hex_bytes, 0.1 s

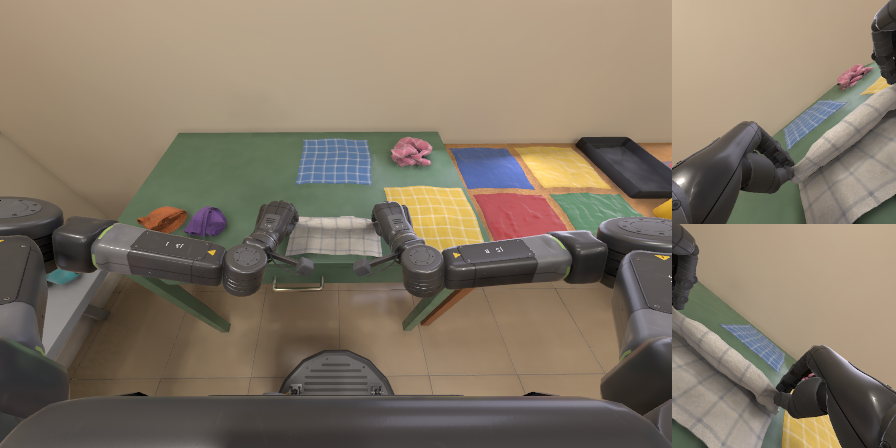R 103 481 371, -9 83 54, -14 -55 82, 0, tips 14 39 125, 17 53 126, 5 53 127, -13 47 122, -28 49 109. L -111 481 372, 10 83 55, -15 55 -82, 0, tips 15 -41 124, 21 -53 126, 5 -51 125, -13 -47 122, -28 -49 109. Base. Head 0 52. Camera 1415, 0 80 60, 100 0 0

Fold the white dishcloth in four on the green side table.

8107968167EE7FA7FDFFF80080080080080080080080080080080080080080080081286A81B8137FF800FFF800800800800800800800800800800800800800800800800800800800800
